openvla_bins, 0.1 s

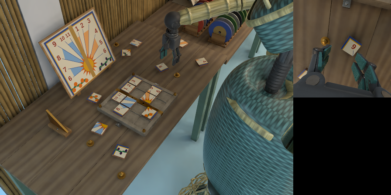R 124 -213 1574, -2 69 73, -76 -48 43, 71. Base. Camera 1095, 0 -67 -74

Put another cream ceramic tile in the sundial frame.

136 115 140 128 130 130 162 128 128 128
